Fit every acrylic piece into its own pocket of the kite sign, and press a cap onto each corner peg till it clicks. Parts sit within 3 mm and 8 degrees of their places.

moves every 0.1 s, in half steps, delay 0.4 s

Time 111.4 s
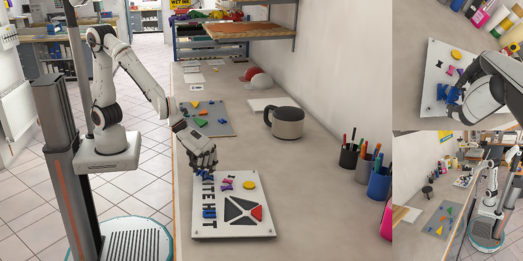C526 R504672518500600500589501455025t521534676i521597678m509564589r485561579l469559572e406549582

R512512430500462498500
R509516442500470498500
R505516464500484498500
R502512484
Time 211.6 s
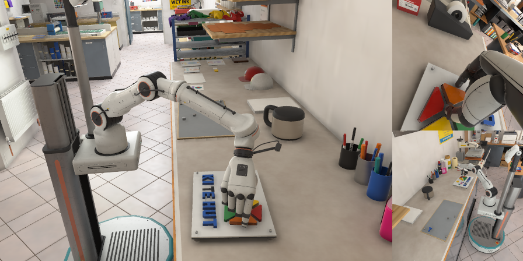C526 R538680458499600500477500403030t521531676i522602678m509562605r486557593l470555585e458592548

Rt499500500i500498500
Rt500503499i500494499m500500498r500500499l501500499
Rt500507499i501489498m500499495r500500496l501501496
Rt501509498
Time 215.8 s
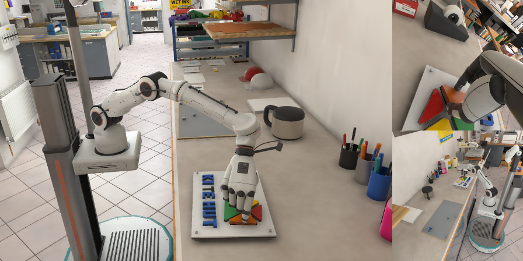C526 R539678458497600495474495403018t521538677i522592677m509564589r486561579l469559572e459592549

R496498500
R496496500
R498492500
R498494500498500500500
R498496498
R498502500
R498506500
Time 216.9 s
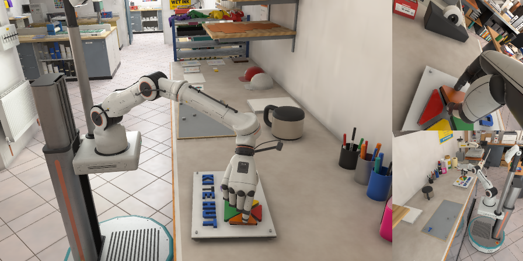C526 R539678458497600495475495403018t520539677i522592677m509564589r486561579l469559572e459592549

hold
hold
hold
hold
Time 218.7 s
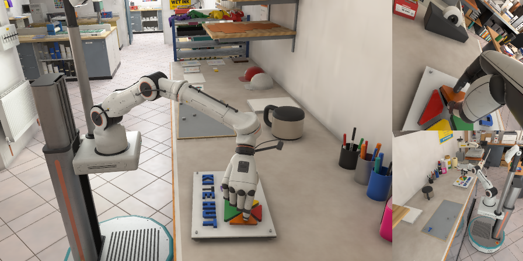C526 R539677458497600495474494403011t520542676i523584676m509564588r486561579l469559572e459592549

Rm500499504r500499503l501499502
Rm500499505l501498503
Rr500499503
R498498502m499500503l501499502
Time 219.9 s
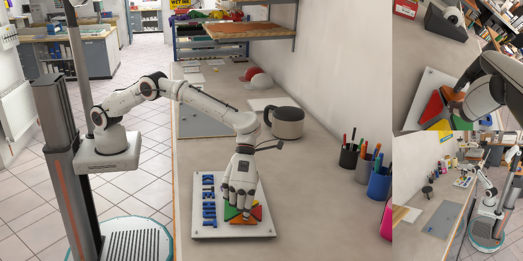C526 R539677458497600495474494403009t520543676i522584677m509563595r486559584l470557576e459592549

Rm500500503l500500502
Rt500498500m500500503r500499502l500500502
Rm501500503
R498498502i499500500r500499501l501499501
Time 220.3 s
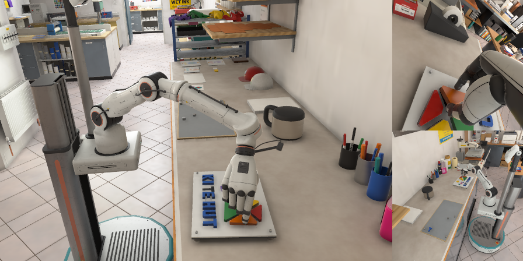C526 R539678457497600495474494404021t521536676i522595678m508562600r486559588l470556580e459592549

Rm500499502r500499501l501499501
Rr500499501
R498498502
hold
hold
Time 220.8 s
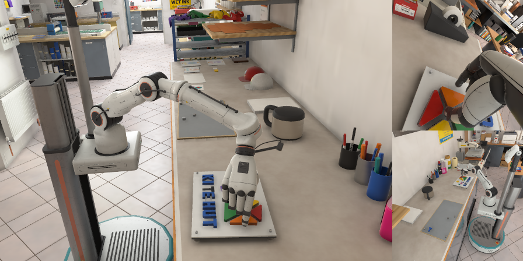C526 R539678457497600495474494404035t521527677i522605678m509562605r486558593l470556584e459592549

R498498502
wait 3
R498492502
R496486502
R496476502
R498470502
R498470502
R498476502
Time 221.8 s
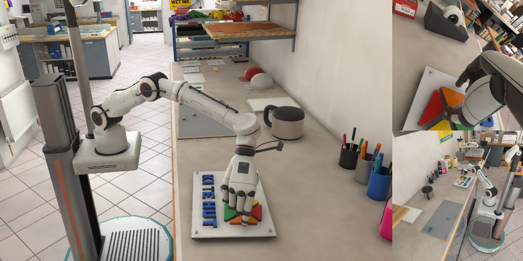C526 R539678457497600495474494404035t521527677i521605678m508561606r486557593l470555585e459592549

hold
hold
hold
hold
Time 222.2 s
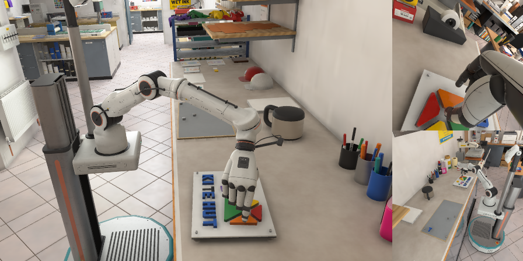C526 R539673458497600495474494404035t521527677i521605678m508561606r486557593l470555585e458591550

R498496502 B500501500
B500507500
B500519500
B500532500
B500544500
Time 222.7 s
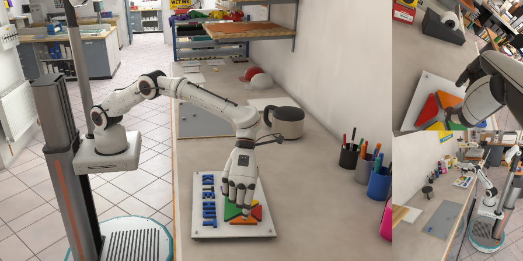C526 R539671458497600495474494404035t521527677i521605678m508561606r486557593l470555585e458591550

B500553500
B500560500
B500562500
B500562500
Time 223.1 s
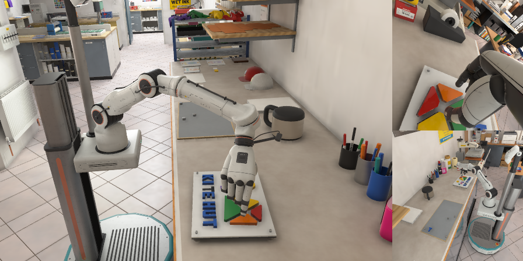C526 R538671465497600495474495404035t521527677i521605678m508561606r486557593l470555585e457590557

B500559500
B500552500
B500543500
B500531500
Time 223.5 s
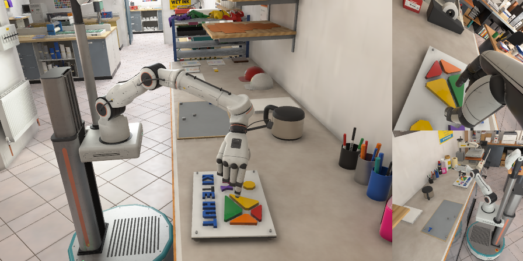C526 R536671486497600495474494404035t521527677i521605678m508561606r486557593l470555585e455590582

B500519500
hold
hold
hold
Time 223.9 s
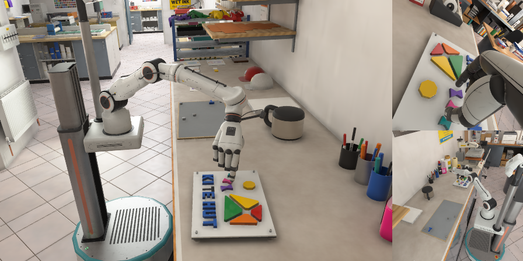C526 R534671513497600494474494404035t521527677i521605678m508561606r486557593l470555585e453591604

hold
hold
R492498514t500498500i500503500
R485498530500498500500
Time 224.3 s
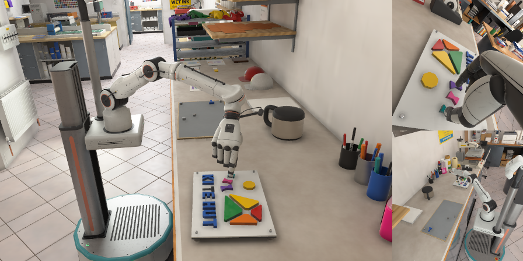C526 R534671517497600494474494404035t521527677i521605678m508561606r486557593l470555585e453590609

R473496559t500498500
R464496585500496500500
R456498609500494500500
R453498619502494500500
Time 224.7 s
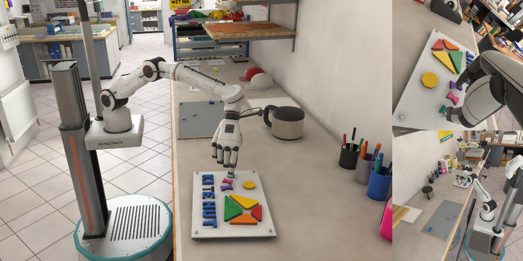C526 R533671518497600495474494404035t521527677i522606678m508561606r486557593l470555585e453590610

R453500623502496500500
R455498621502496502500
R459500625504494502500
R461500625504494502500
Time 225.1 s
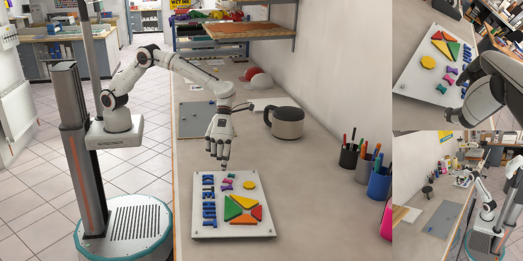C526 R527671535498600494478494403038t521525677i522608678m508561606r486557593l470555585e445575619

R463500627504494502500
R467500629504494502500
R471500625504496502500
R473500625504496504500
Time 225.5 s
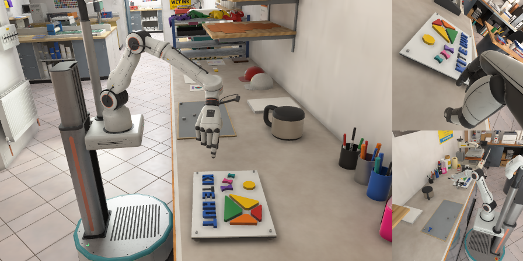C526 R517671561500600494482494402038t521525677i522608678m508561606r486557593l470555585e433562633

R475500627504494504500
R477500631504494502500
R481500630504494502500
R485500630506494502500
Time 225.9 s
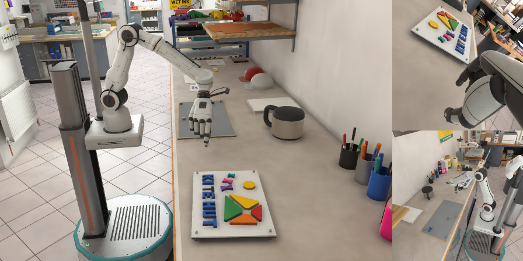C526 R510672588500600494486494401038t521525677i522608678m508561606r486557593l470555585e423555643

R489500630506494502500
R491502628504494502500
R495502632504494502500
R499500632506494502500
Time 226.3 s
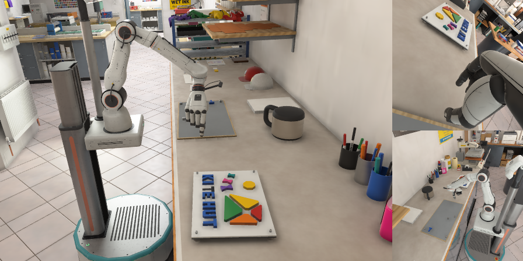C526 R505672612500600494489494401038t521525677i522608678m508561606r486557593l470555585e417553651

R503500632506494502500
R505500630506494502500
R509502630504494502500
R511500630504494500500
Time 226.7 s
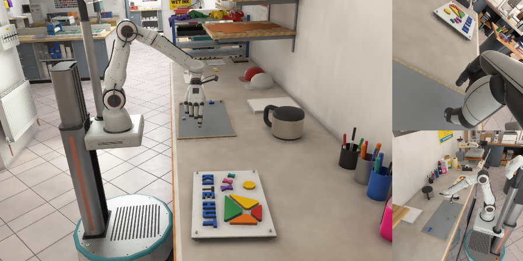C526 R503672644500600495494495400038t521525677i522608678m508561606r486557593l470555585e416553658

R515500630506494500500
R519500630506492500500
R523500630504492502500
R525500627504494502500
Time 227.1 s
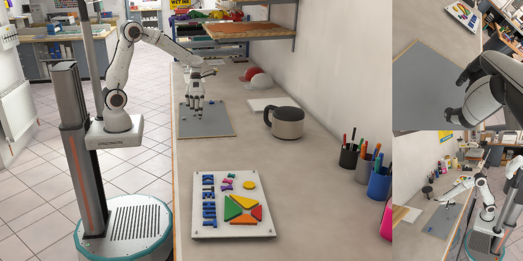C526 R504672672500600496498496400038t521525677i522608678m508561606r486557593l470555585e421556667

R529500629506494500500
R531502625506492498500
R535502627504492500500
R537506623504494500500
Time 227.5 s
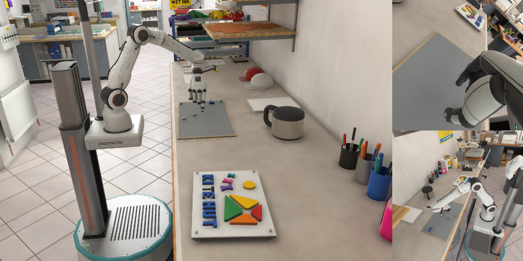C526 R507672699500600496503496400038t521525677i522608678m508561606r486557594l470555585e428562679

R537510615504494500500
R532514599506494498500
R528518575506494498500
R521518556
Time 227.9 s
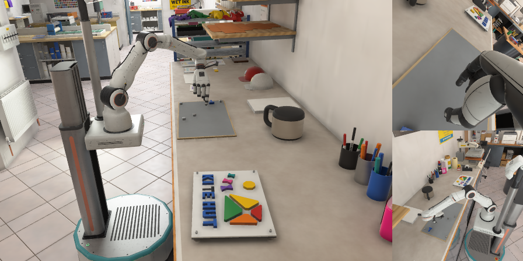C526 R514673727500600497507497400038t521525677i522608678m508561606r486557594l470555585e436575694

R515516532
R506514516
R502508506
hold
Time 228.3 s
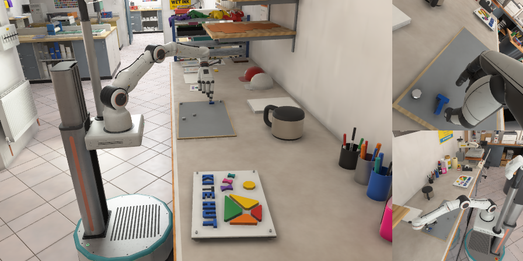C526 R521676748500600498511498401038t521525677i522608678m508561606r486557594l470555585e443594707

hold
hold
hold
hold
